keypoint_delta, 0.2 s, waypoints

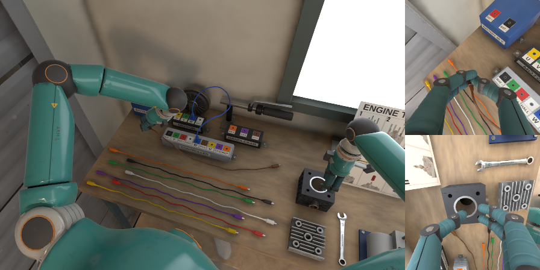R 373 754 398, -3 100 -4, -35 -4 -94, 20, tips 0 -19 145, 12 18 146, -12 18 146. L -203 731 619, -48 82 31, 83 31 47, 0, tips 0 5 143, 12 0 144, -12 -14 148. Base. Camera 1685, -2 79 61, 100 2 0

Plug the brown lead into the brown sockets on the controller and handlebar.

R500500500502500504499499496t500500500i500500500m500500500 L483536509475488493479487489t500492497i500503498m500515494 B500500500
